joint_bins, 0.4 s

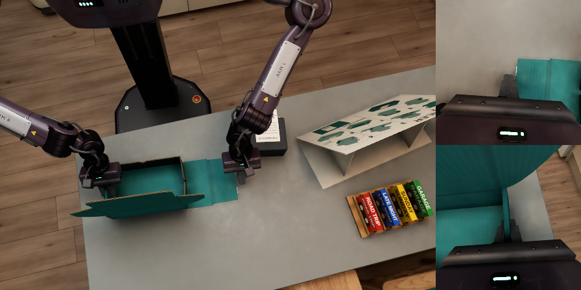R joints 50 40 -88 97 -32 -53 115, 516 -116 40, 55 0 -84, 1 -100 0, 9. L joints 59 59 -95 95 -34 -30 111, 514 298 29, 42 2 -91, 1 -100 -2, 0. Torso joints 821. Base. Camera 741 189 1075, -32 4 -95, 13 99 0

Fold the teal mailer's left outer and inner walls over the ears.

128 128 128 128 128 128 128 12 123 119 127 121 133 125 127 0 128 128 128 128
